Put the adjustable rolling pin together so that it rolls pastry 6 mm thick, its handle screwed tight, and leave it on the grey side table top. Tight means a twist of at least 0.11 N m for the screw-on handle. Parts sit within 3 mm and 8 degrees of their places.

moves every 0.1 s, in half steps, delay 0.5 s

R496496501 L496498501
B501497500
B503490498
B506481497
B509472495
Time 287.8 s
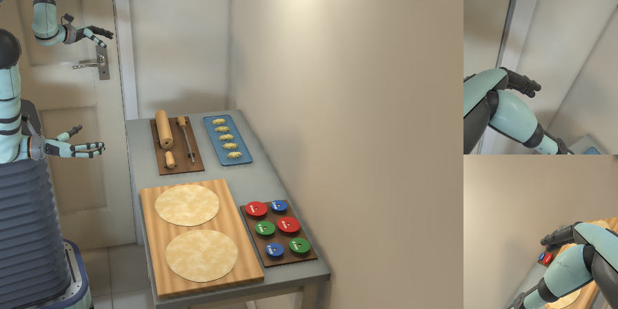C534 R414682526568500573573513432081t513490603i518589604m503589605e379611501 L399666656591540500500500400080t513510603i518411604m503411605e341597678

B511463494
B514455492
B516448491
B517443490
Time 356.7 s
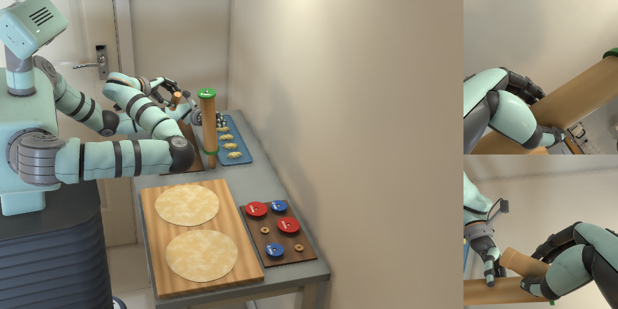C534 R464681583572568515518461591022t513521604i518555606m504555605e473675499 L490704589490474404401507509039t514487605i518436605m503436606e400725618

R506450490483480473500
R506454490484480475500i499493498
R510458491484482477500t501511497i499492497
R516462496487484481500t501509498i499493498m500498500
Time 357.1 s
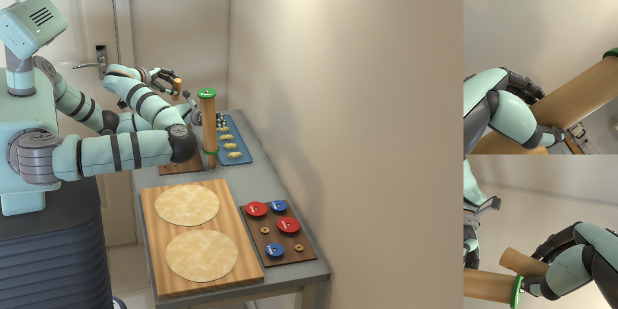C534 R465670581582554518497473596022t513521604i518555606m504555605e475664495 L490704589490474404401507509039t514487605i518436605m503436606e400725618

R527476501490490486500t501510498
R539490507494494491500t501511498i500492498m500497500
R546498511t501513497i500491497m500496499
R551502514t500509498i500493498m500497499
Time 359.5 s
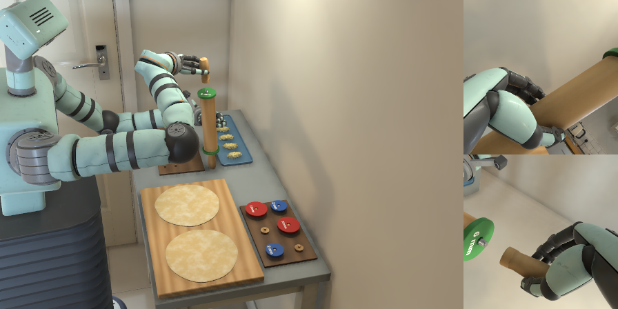C534 R485657585590533529471497596022t512521604i517555605m503555605e477656483 L490704589490474404401507509039t514487605i518436605m503436606e400725618

R500508498
R500504500
R498504500502504500500
R498502500502512501500
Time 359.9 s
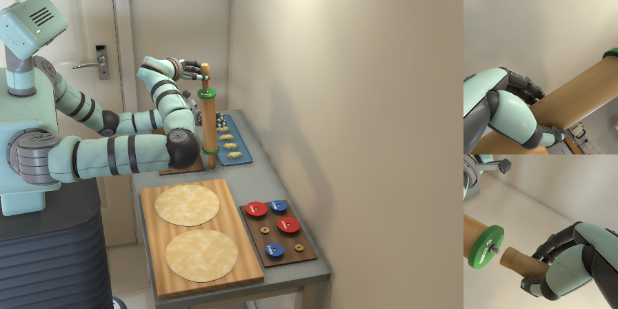C534 R486662585589535529471494595022t512521604i517555605m503555605e477660482 L490704589490474404401507509039t514487605i518436605m503436606e400725618

R499500502502522501500e496496532
R499500504502530501500
R497500505502534501500t501511497i500493498m500497499
R497500505500536502500t501512497i500492498
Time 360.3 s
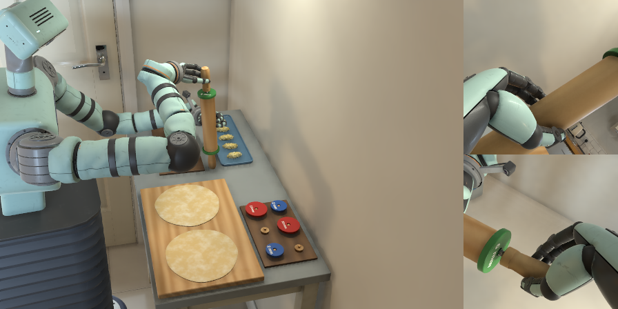C534 R486664585589535529471495596022t512521604i517555605m503555605e477662482 L490704589490474404401507509039t514487605i518436605m503436606e400725618

R499498502500538502500t502514497i500491498m500496499
R500498502503538503500t502513497
R499498504502536501500
R499498504502536501500
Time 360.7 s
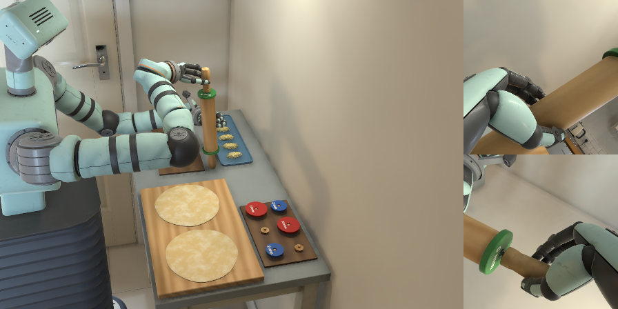C534 R487665585592536516486492599022t512521604i517555605m503555605e477661488 L490704588490474404401507509039t514487605i518436605m503436606e400725618

R500498502502538501500
R500500502502536501500e475506549
R498500500502522501500
R498498499500506500500
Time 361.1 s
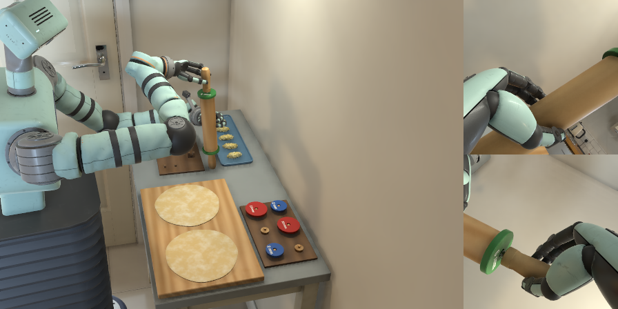C534 R487665585592538491513491599021t512522604i518555605m503555605e473662501 L490704589490474404401507509039t514487605i518436605m503436606e400725617

hold
hold
Rt502508498i500494498m500498499
Rt501503500i500498500m500499500
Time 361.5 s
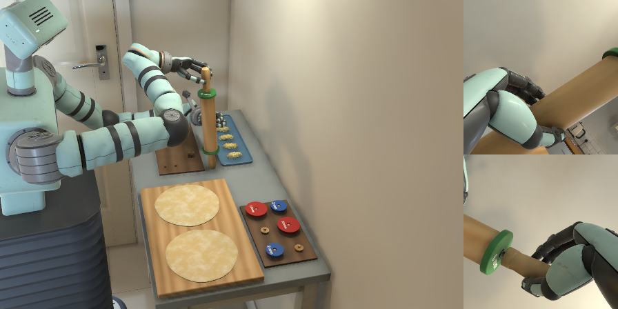C534 R487665585586539468539489591021t512522604i518555605m503555605e468664512 L490704589490474404401507509039t514487605i518436605m503436606e400725617

R498498499499498502500t500499500i500501500m500501500
R499498496497496505500t500499500i500501500m500501500
R499496496497488511500t500499500i500502500m500502500
R499494494496482516500t500498500i500502500m500503500
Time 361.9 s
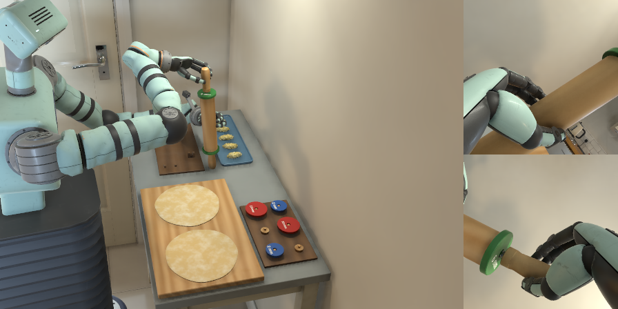C534 R487665585585539465542489590021t512522604i518555605m503555605e468664514 L490704589490474404401507509039t514487605i518436605m503436606e400725617

R500492494495478520500t500495500i500507500m500507500
R500492494493476522500t501494500i500508500m500508500
R499490494492474525500i500506500
R499490494492472525500
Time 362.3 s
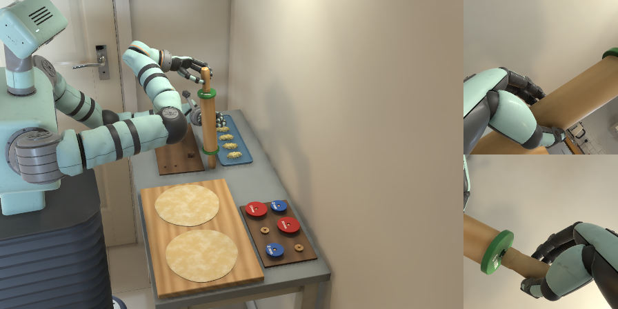C534 R486665586585541467539492592025t512520604i518557606m503556606e468663513 L490704589490474404401507509039t514487605i518436605m503436606e400725617

R500492494492472525500
R501492496492474525500
R501492496494474524500
R501492496494474524500
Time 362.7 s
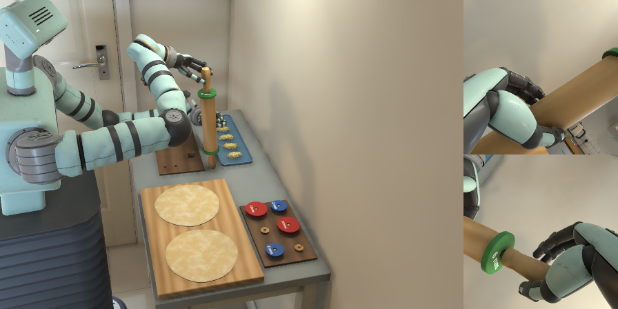C534 R486664585582553479524501597037t512515604i518564606m503564606e471661508 L490704589490474404401507509039t514487605i518436605m503436606e400725617

R501492496492474525500
R501492496492474525500
R501492496494472524500
R501494496494472524500
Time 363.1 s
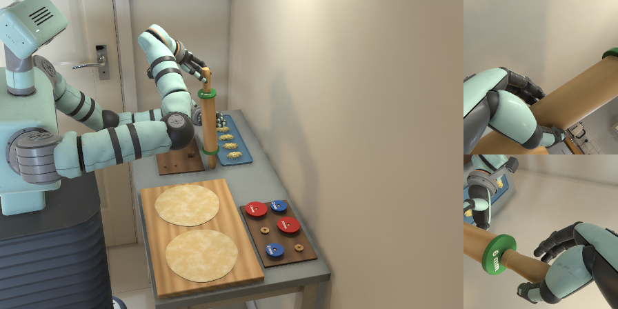C534 R486663585574567492502510599040t512513604i518565606m503565606e473661503 L490704589490474404401507509039t514487605i518436605m503436606e400725617

R501494496491474523500
R501492498491474523500
R500492498492474525500
R500494498492474525500
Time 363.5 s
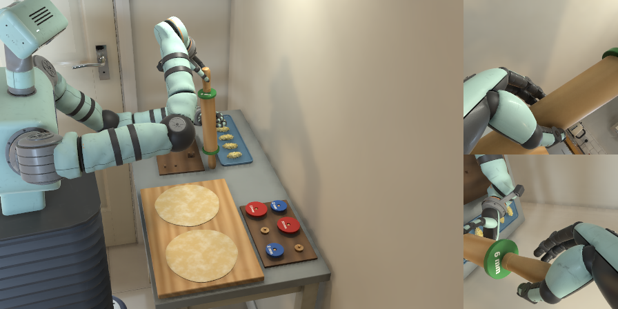C534 R486662585561579501479514597040t512513604i518565606m503565606e473660501 L490704589490474404401507509039t514487605i518436605m503436606e400725617

R501494498493474522500
R501494498493474522500
R501494498492474525500
R501494498492474525500
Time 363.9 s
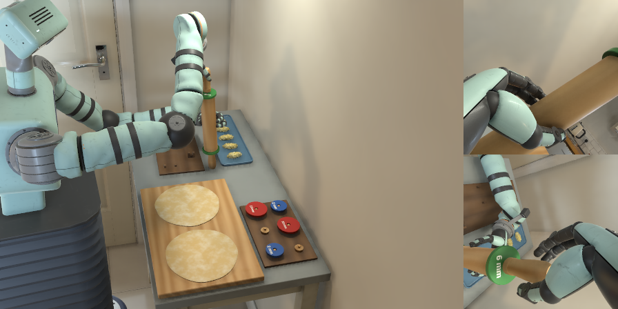C534 R486662585545589507457514589040t512513604i518565606m503565606e473659502 L490704589490474404401507509039t514487605i518436605m503436606e400725617

R502494500491474523500
R502494500493474520500
R498496499495484512500
hold
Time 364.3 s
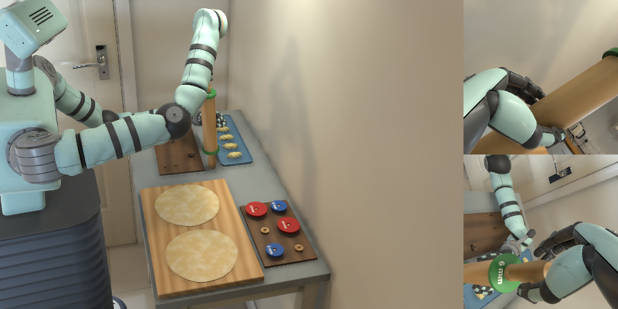C534 R486661584526596509438510578040t512513604i518565606m503565606e471656507 L490704589490474404401507509039t514487605i518436605m503436606e400725617

hold
R500498494500502500500
hold
hold
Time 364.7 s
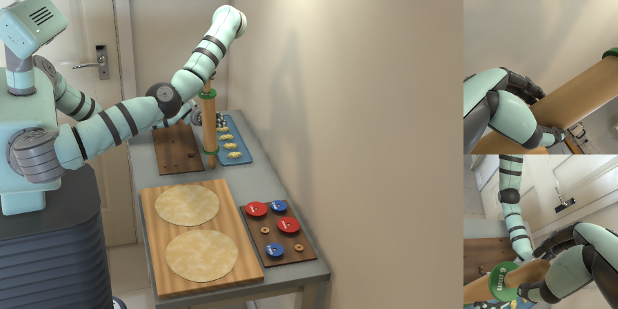C534 R486660585508600507423502563040t512513604i518565606m503565606e464648516 L490704589490474404401507509039t514487605i518436605m503436606e400725617

hold
hold
hold
R497498495
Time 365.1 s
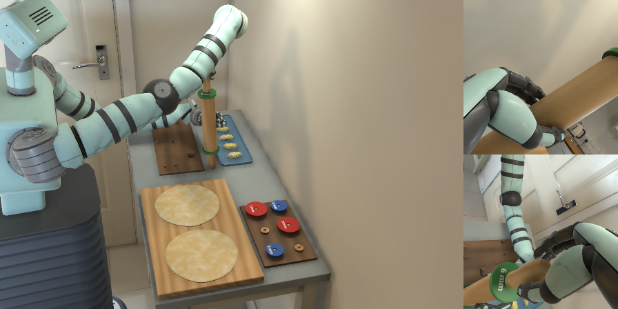C534 R486660584507600506423502563040t512513604i518565606m503565606e462646518 L490704589490474404401507509039t514487605i518436605m503436606e400725617

hold
hold
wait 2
Rt500506500i500494500m500494500
hold
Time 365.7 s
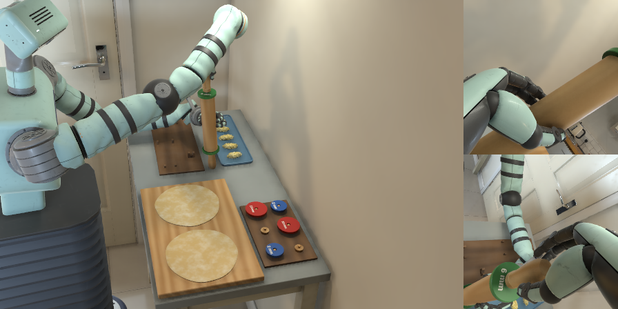C534 R486660584507600506423502563040t512513604i518565606m503565606e463646518 L490704589490474404401507509039t514487605i518436605m503436606e400725617

Ri500494500m500494500
Rt500504500i500494500m500494500
Rt500504500i500494500m500494500
Rt500504500i500494500m500494500
Rt500499500i500493500m500498500
Rt500504499i500496499m501497499
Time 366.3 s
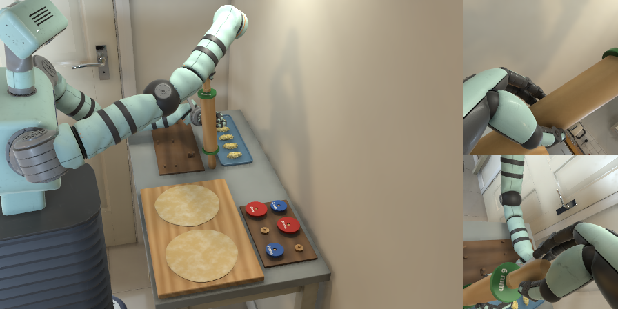C534 R486660584507600506423502563032t513517604i518561606m503561606e463646517 L490704589490474404401507509039t514487605i518436605m503436606e400725617

Rt501513497i499493497m501495498
Rt502522494i499489496m501493497
Rt501517496i499491497m500495498
Rm500494498
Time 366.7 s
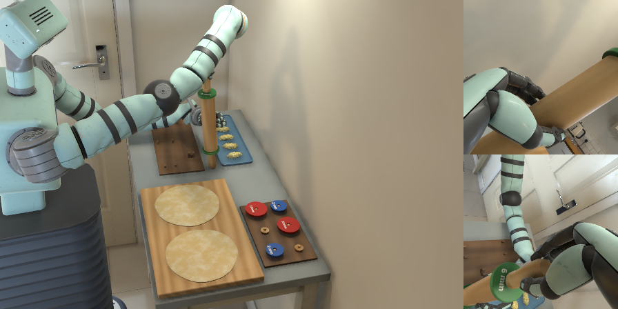C534 R486660584507600506423502563023t513520605i518555606m503556606e463646517 L490704589490474404401507509039t514487605i518436605m503436606e400725617

R497498497502514501500
R497498497502538501500
R499498494505560503500t502517495i500490496m500493497
R499498496507578504500t503519494i500489496
R498498499508588506500t503521493i499488495m500492496
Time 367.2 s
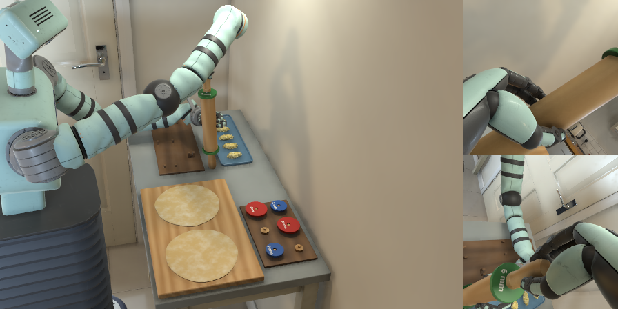C534 R486660584507600506423502563020t513521605i518553605m503555606e463646517 L490704589490474404401507509039t514487605i518436605m503436606e400725617

R498498499508594506500t503522493e522518447
R498496500508598506500i499487496m501492497
R499496502510598506500t503521493
R498498500510598506500
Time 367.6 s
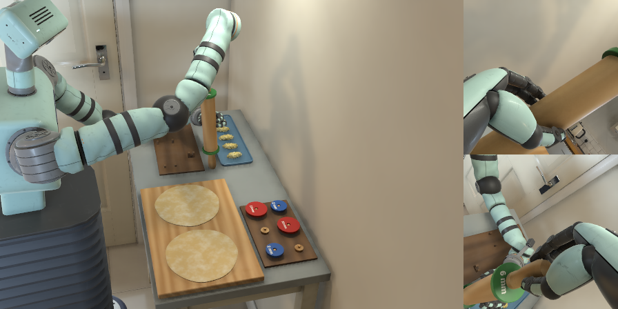C534 R486661584508600505448500586020t512521605i518552605m503555606e469653509 L490704589490474404401507509039t514487605i518436605m503436606e400725617

R498498500508598506500e490452502
R498498500508598506500
R500498500508598506500
R502496500507596504500
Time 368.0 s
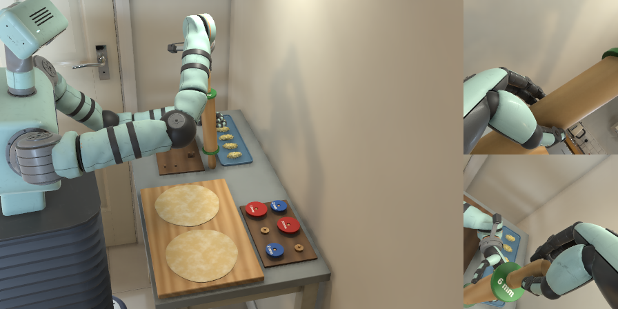C534 R486661584507600505518494598019t512522604i518553605m503555605e474656497 L490704588490474404401507509039t514487605i518436605m503436606e400725618

R500498500505590505500
R500498500505580505500
R500496498505572503500
R498496499503564503500
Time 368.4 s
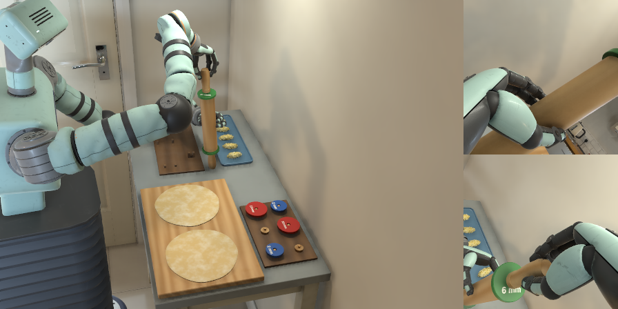C534 R486661585507600506580491560019t512522604i519553606m503555606e472645497 L490704588489474404401507509039t514487605i518436605m503436606e400725618

R498496499503554503500
R498496499502538501500
R499496496502518501500
R499496496t503514496i499490497m500493498
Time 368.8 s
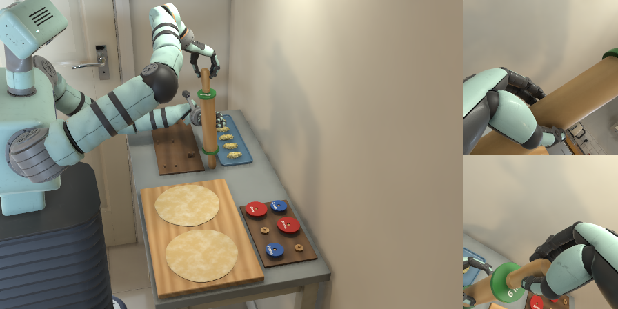C534 R487661585507600506600493499019t512522604i519553606m503555606e463632507 L490704589489474404401507509039t514487605i518436605m503436606e400725617

R499496496500500500500
hold
Rt501508498i499495498m500497498
Rt499500500i500499500m501500500
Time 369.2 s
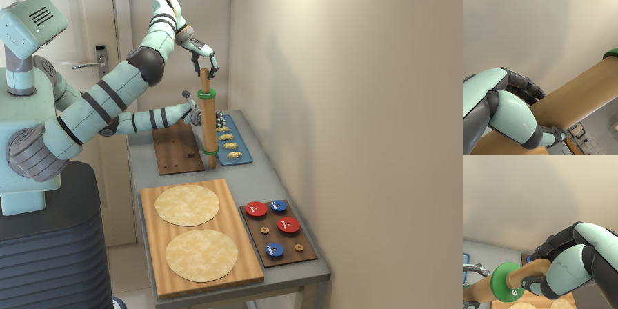C534 R487661585507600506593495465019t512522604i519553606m503555606e454626516 L490704589489474404401507509039t514487605i518436605m503436606e400725618

Rt499499500i500501500m500501500
Rt500499500i500501500m500502500
Rt500498500i500502500m500502500
R499498496t500498500i500502500m500503500
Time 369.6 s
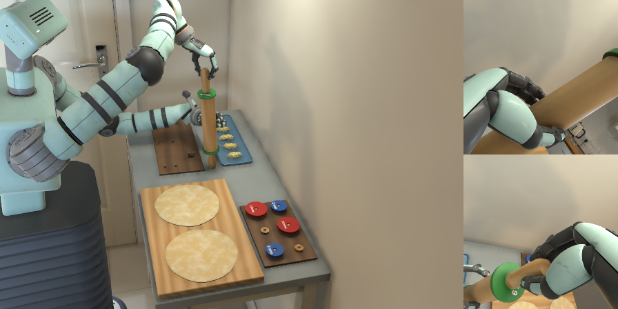C534 R487661585507600506593495464020t513522604i519553606m503555606e454626516 L490704589489474404401507509039t514487605i518436605m503436606e400725618

Rt500493500i500511499m500507500
Rt500495500i499511499m500507499
Rt500496500i499507499
Ri499501500
hold
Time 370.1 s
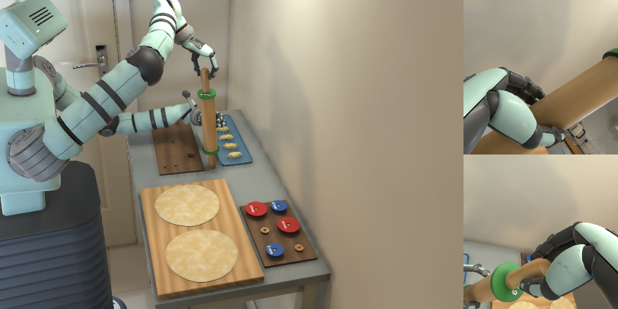C534 R487660585507600506593495464025t513519605i519556606m503558606e454626516 L490704589489474404401507509039t514487605i518436605m503436606e400725618

hold
R498498499500484498500m500499500
R498498499497456497500e538524464
R499498496495430497500
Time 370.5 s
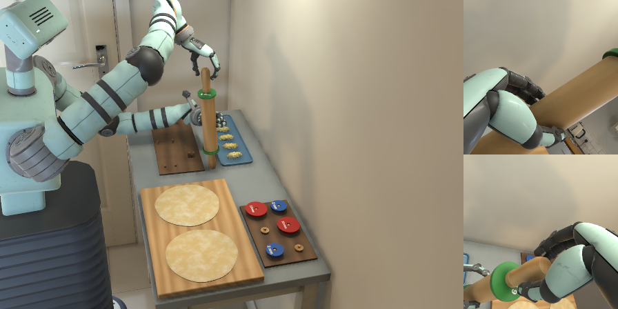C534 R487660585507600506593495464039t513514605i518565605m503565605e454626516 L490704589490474404401507509039t514487605i518436605m503436606e400725618

R500498494493412496500
R499498494493402496500
R497498497495400495500
R498498499495400495500
R498498499493402496500
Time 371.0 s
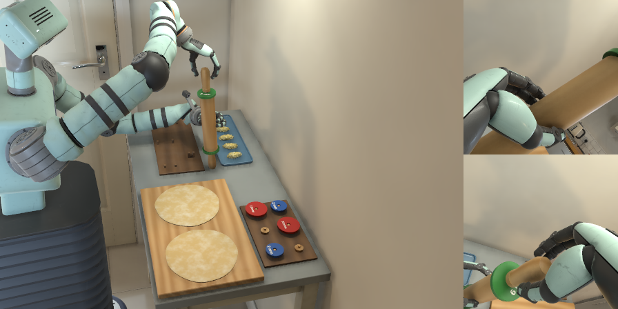C534 R486661585507600506599493486039t513514605i518565605m503564605e458628513 L490704589490474404401507509039t514487605i518436605m503436606e400725618

R498500499493402496500e519572485
R500500498495400495500
R500500498495400495500
R500498498492400494500
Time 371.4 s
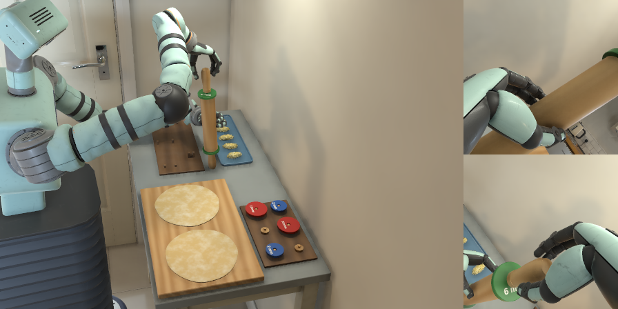C534 R486660585507600506582491556038t513514605i518565605m503564605e470640499 L490704589490474404401507509039t514487605i518436605m503436606e400725618

R498498499492400494500
R498498499493400496500
R498498499495406495500
R498498499494418493500
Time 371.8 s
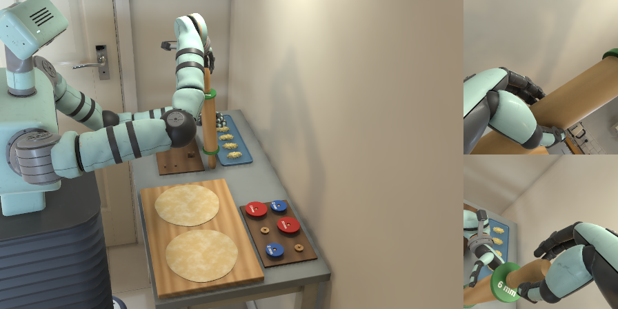C534 R486661585507600506521493597038t513514605i518565605m503564605e474654496 L490704589490474404401507509039t514487605i518436605m503436606e400725618

R497498497495444495500
R497496497497476497500
hold
R499498494
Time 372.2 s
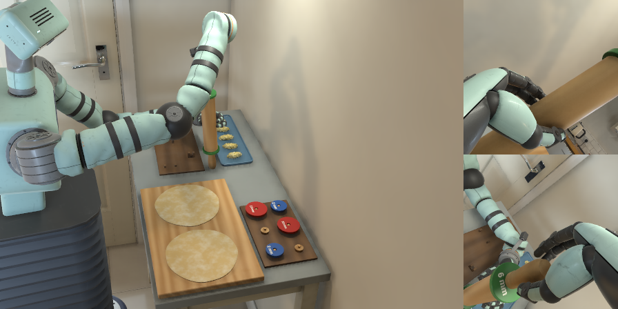C534 R486661584506600506448498586038t513514605i518565605m503564605e471655505 L490704589490474404401507509039t514487605i518436605m503436606e400725618

hold
hold
hold
hold
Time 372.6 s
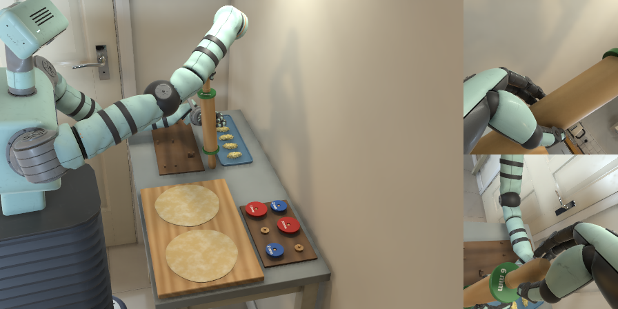C534 R486660585507600506423501563038t513514605i518565605m503564605e463647517 L490704589490474404401507509039t514487605i518436605m503436606e400725618

Rt500505500i500495500m500495500
hold
Rt500505500i500495500m500495500
Rt500505500i500494500m500495500
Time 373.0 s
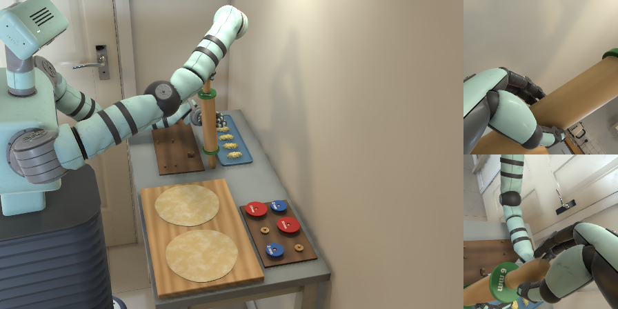C534 R486661584507600506423502564038t513514605i518565605m503564605e463647517 L490704589490474404401507509039t514487605i518436605m503436606e400725618

Rt500504500i500494500m500495500
Rt500505500i500494500m500495500
Rt500500499i500498500m500495500
Rt500504499i500497499m500499500
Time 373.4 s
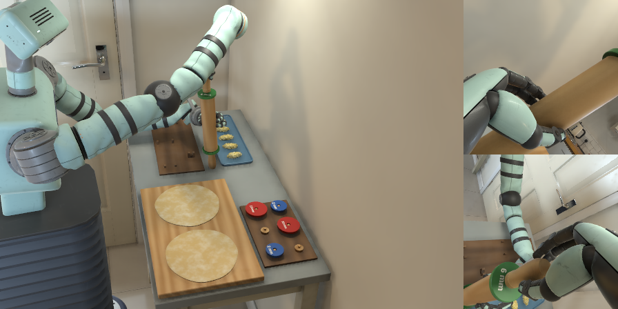C534 R486661584507600506423502564031t513517605i518560605m503560605e463647517 L490704589490474404401507509039t514487605i518436605m503436606e400725618

Rt501513497i500492498m500497499
Rt502521494i500488496m501496498
Rm501495497
Rt501520494i499487496m500493497
R497498497500512500500
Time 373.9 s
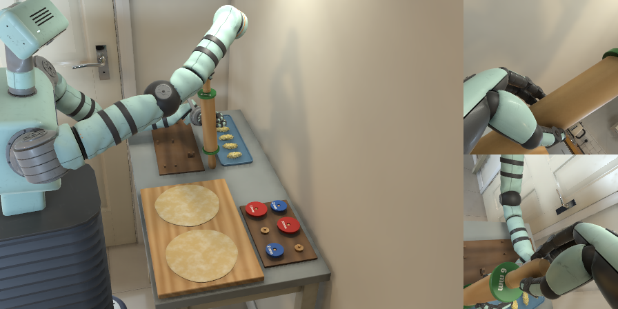C534 R486660584507600506423502564023t513519605i518555606m503554606e463647517 L490704589490474404401507509039t514487605i518436605m503436606e400725618

R497498497502538501500t502520494
R499498496505562503500t503521493i499486495
R499498496507578504500t503522493m501492497
R500498498508588506500
R498498500510594506500e522518447
R498498500510596506500
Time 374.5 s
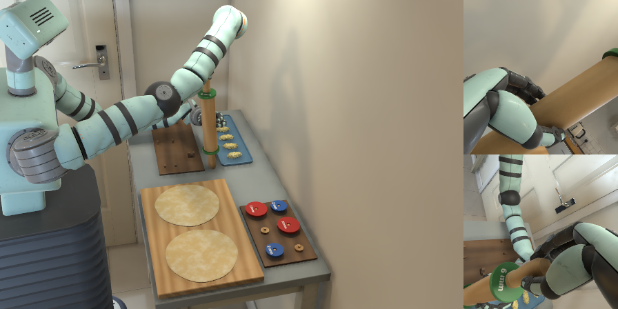C534 R486661584507600505425502566020t512522604i518554605m503555605e464648516 L490704589490474404401507509039t514487605i518436605m503436606e400725618

R498498500508598506500
R498498500508598506500
R500498500510598506500
R500498502508598506500t504522492e482450519
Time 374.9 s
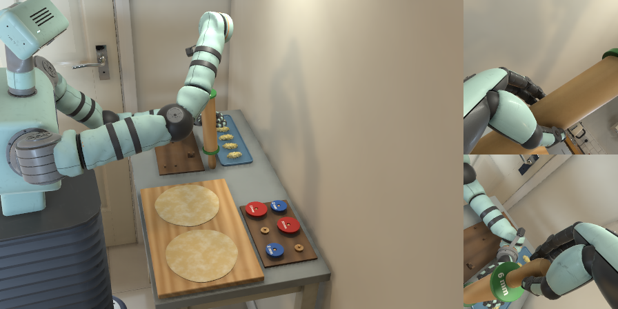C534 R486661584508600505472498596020t512522604i518553605m503554605e472655502 L490704588490474404401507509039t514487605i518436605m503436606e400725618

R500498502508598506500
R500496502507596504500
R498498500505590505500
R498498499505580505500
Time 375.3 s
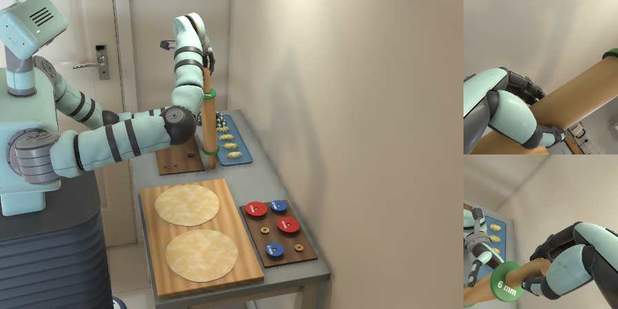C534 R486661585507600505544492589020t512522604i519553605m503555605e474650495 L490704588490474404401507509039t514487605i518436605m503436606e400725618

R500496498505572503500
R500496498505564503500
R500496498505554503500
R497496497503538503500
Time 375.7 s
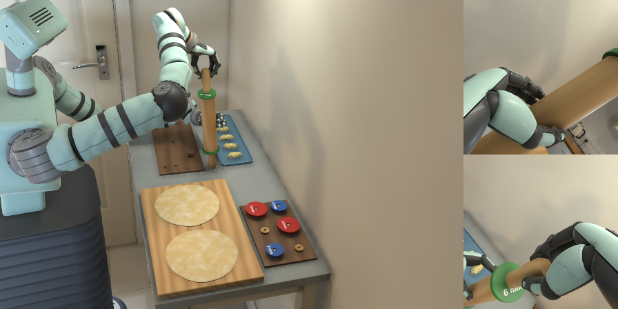C534 R487661585507600506593491536019t512522604i519553605m503555605e468637501 L490704589489474404401507509039t514487605i518436605m503436606e400725618

R497496497500518502500
hold
Rt504522493i498486495
hold
